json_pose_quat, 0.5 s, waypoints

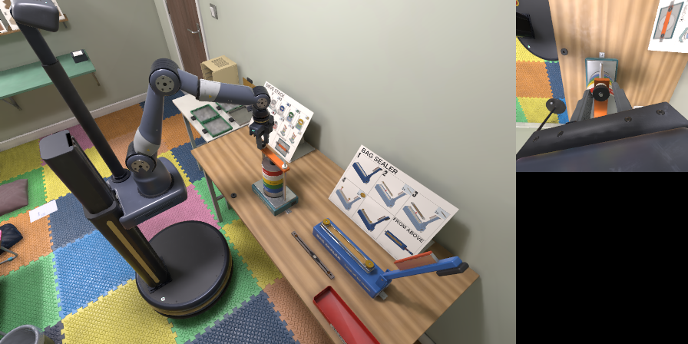R 523 -192 288, 0 0 -100, 95 33 0, 38. Base. Camera 47 -959 1051, 34 60 -72, 83 -55 -6
{"arm": {"position": [0.523, -0.192, 0.288], "rotation": [0.000, -0.580, -0.814, 0.000], "gripper": 0.038}, "base": [0.000, 0.000, 0.000]}

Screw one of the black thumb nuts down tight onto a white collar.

{"arm": {"rotation": [-0.003, -0.390, -0.921, 0.001], "gripper": 0.018}}
